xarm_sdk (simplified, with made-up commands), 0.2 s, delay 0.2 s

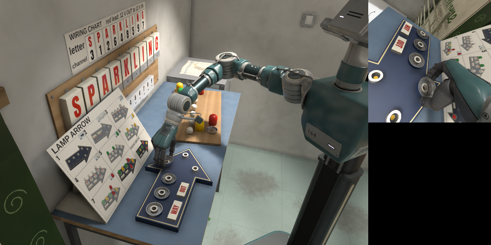R 510 -309 52, 1 1 -100, 85 53 1, 46, tips 15 15 124, 24 77 125, 6 76 125, -10 43 56, -22 42 51. Base. Camera 810 443 758, -37 -75 -55, -90 43 3
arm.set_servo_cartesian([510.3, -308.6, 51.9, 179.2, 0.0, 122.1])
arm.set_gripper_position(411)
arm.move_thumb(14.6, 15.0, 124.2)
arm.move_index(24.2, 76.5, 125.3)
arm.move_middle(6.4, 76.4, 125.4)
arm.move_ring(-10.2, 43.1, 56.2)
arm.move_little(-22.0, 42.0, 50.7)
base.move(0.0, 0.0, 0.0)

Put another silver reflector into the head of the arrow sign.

arm.set_servo_cartesian([510.1, -308.2, 46.5, 179.2, 0.0, 122.1])
arm.set_gripper_position(282)
arm.move_thumb(15.5, 36.1, 120.3)
arm.move_index(23.1, 66.0, 123.3)
arm.move_middle(6.2, 64.7, 122.4)
arm.move_ring(-10.6, 42.5, 55.9)
arm.move_little(-21.5, 41.7, 51.2)
